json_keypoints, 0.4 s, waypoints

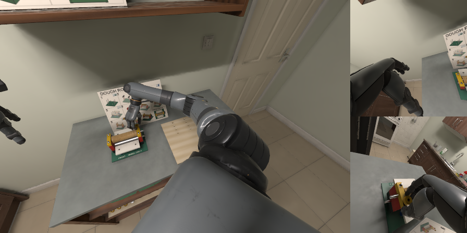R 572 -289 133, 1 0 -100, -21 98 -1, 29, tips 17 24 124, 26 70 125, 6 69 125, -13 40 66. L 605 58 430, 0 0 -100, -100 0 0, 96, tips 17 13 122, 29 -106 123, 6 -107 125, -18 -107 121. Base. Head -53 47. Camera 99 -64 711, 41 -54 -73, -80 -61 0
{"right": {"points": [570.2, -289.1, 252.8, 576.9, -313.2, 132.9, 566.7, -265.6, 132.7], "thumb": [16.5, 24.3, 123.6], "index": [25.6, 69.7, 124.5], "middle": [5.6, 69.4, 124.7], "ring": [-13.1, 40.2, 66.3]}, "left": {"points": [604.5, 57.8, 550.4, 546.5, 57.9, 430.4, 662.5, 58.0, 430.4], "thumb": [16.9, 12.6, 122.0], "index": [29.1, -106.0, 123.5], "middle": [5.6, -106.9, 124.6], "ring": [-18.0, -107.0, 121.0]}, "base": [0.0, 0.0, 0.000], "head": [-0.920, 0.820]}

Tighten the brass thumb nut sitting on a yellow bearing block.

{"right": {"points": [572.1, -287.5, 254.1, 591.4, -303.8, 134.2, 554.6, -271.7, 133.9], "thumb": [16.1, 23.9, 123.6], "index": [25.5, 69.5, 124.5], "middle": [5.6, 68.7, 124.6], "ring": [-13.3, 40.2, 66.4]}, "left": {"points": [604.3, 58.1, 550.5, 546.3, 58.2, 430.4, 662.3, 58.2, 430.5]}}
